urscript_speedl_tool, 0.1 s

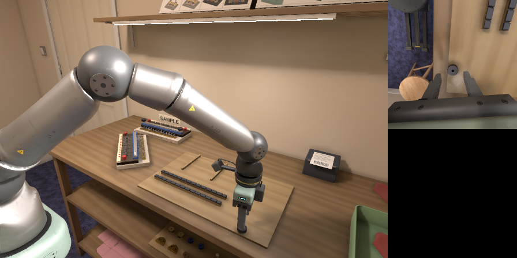R 142 480 509, 0 100 0, 40 0 92, 46. Base. Camera 1343, 0 38 92, 100 0 0

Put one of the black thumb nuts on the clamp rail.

speedl(in_tool([0.013, 0.005, 0.110, 0.00, 0.00, 0.00]), a=5)
rq_move(149)
set_base([0.000, 0.000, 0.00])
